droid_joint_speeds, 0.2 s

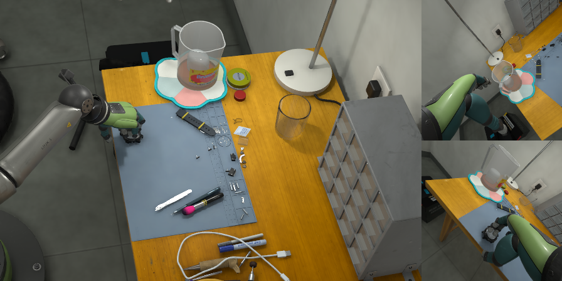R joints 28 14 -54 90 13 -63 29, 518 28 769, 1 0 -100, 89 46 1, 44, tips 15 18 124, 24 77 125, 6 76 125, -10 40 66, -22 39 60. L joints 34 39 -22 108 33 -89 30, 575 279 980, 0 0 -100, -100 -3 0, 96, tips 15 12 123, 21 -106 124, 4 -106 125, -13 -107 122, -28 -104 102. Camera 565 -1006 2131, 10 59 -80, 99 -5 9

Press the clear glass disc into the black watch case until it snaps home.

[0.06, 0.00, 0.03, 0.11, 0.05, -0.15, -0.01, 0.54, 0.000, 0.000, 0.000, 0.000, -0.005, 0.000, 0.000, 0.000, 0.000, 0.000, 0.000, 0.000, 0.000, 0.000, 0.000, 0.00, 0.00, 0.00, 0.01, 0.00, 0.00, 0.00, 0.00, 0.000, 0.000, 0.000, 0.000, 0.000, 0.000, 0.000, 0.000, 0.000, 0.000, 0.000, 0.000, 0.000, 0.000, 0.000]
